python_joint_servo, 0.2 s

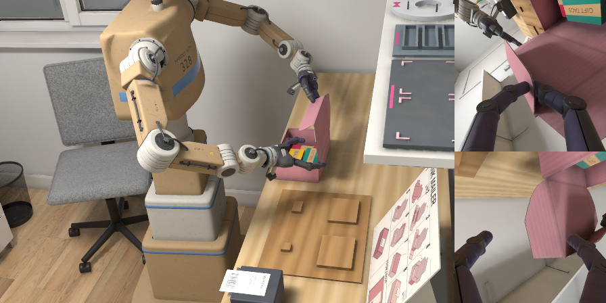R joints 34 62 -68 100 6 3 -18, 503 -250 157, 74 61 -28, -57 79 21, 101, tips 0 -59 146, 0 59 146. L joints 64 31 -91 74 -4 29 27, 502 17 192, 23 -95 -20, 52 29 -80, 0, tips 0 7 146, 0 -7 146. Torso joints 553. Base. Camera 605 -1792 1140, -19 83 -53, 98 16 -11
right.servo_j([0.594, 1.080, -1.183, 1.745, 0.112, 0.061, -0.310])
right.gripper.move(0.101)
right.move_thumb(0.000, -0.059, 0.146)
right.move_index(0.000, 0.059, 0.146)
left.servo_j([1.113, 0.541, -1.593, 1.298, -0.063, 0.513, 0.466])
left.gripper.move(0.000)
left.move_thumb(0.000, 0.007, 0.146)
left.move_index(0.000, -0.007, 0.146)
torso.move(0.553)
base.move(0.000, 0.000, 0.000)

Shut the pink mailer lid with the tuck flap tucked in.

right.servo_j([0.595, 1.080, -1.183, 1.747, 0.110, 0.059, -0.309])
right.gripper.move(0.076)
right.move_thumb(0.000, -0.047, 0.146)
right.move_index(0.000, 0.045, 0.146)
left.servo_j([1.085, 0.564, -1.479, 1.352, -0.176, 0.474, 0.777])
left.move_thumb(0.000, 0.009, 0.146)
left.move_index(0.000, -0.008, 0.146)
